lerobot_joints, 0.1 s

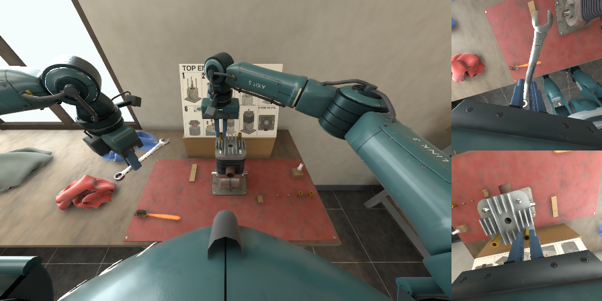R joints 89 5 -83 67 -93 95 62, 520 15 256, 0 0 -100, 1 100 0, 12. L joints 112 63 -102 126 -79 90 32, 357 239 289, 1 1 -100, -51 -86 -1, 12. Torso joints 449. Base. Head 0 46. Camera 109 0 592, 70 0 -72, 0 -100 0
{"right_j1.pos": 89.1, "right_j2.pos": 5.4, "right_j3.pos": -83.4, "right_j4.pos": 67.1, "right_j5.pos": -93.2, "right_j6.pos": 95.4, "right_j7.pos": 62.0, "right_grip.pos": 11, "left_j1.pos": 111.6, "left_j2.pos": 62.6, "left_j3.pos": -102.1, "left_j4.pos": 126.2, "left_j5.pos": -78.5, "left_j6.pos": 90.1, "left_j7.pos": 31.6, "left_grip.pos": 11, "t1.pos": 448.7, "forward.pos": 0.0, "left.pos": 0.0, "turn_left.pos": 0.0, "pan.pos": -0.1, "tilt.pos": 45.9}

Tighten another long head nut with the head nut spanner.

{"right_j1.pos": 88.9, "right_j2.pos": 5.3, "right_j3.pos": -83.3, "right_j4.pos": 67.2, "right_j5.pos": -94.0, "right_j6.pos": 95.3, "right_j7.pos": 91.0, "right_grip.pos": 0, "left_j1.pos": 111.5, "left_j2.pos": 62.6, "left_j3.pos": -102.1, "left_j4.pos": 126.1, "left_j5.pos": -78.5, "left_j6.pos": 90.1, "left_j7.pos": 31.5, "left_grip.pos": 0, "t1.pos": 448.7, "forward.pos": 0.1, "left.pos": 0.0, "turn_left.pos": 0.0, "pan.pos": -0.1, "tilt.pos": 45.9}
